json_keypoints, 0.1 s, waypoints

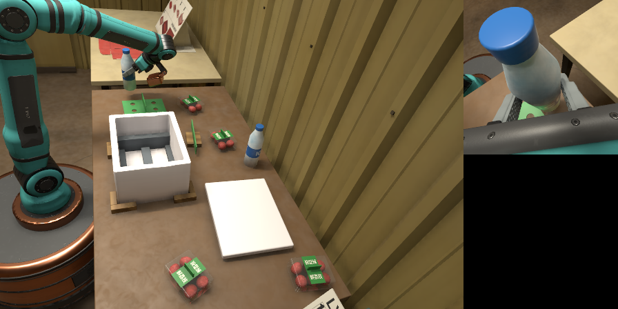R 407 365 140, -69 30 -66, 37 93 4, 55. Base. Camera 466 -950 810, 28 71 -65, 96 -23 15
{"arm": {"points": [490.8, 329.4, 219.1, 393.7, 330.1, 139.1, 421.2, 400.1, 141.7]}, "base": [0.0, 0.0, 0.000]}

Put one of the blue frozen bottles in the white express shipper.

{"arm": {"points": [494.4, 273.5, 258.2, 409.8, 267.5, 167.3, 418.3, 331.2, 178.5]}}
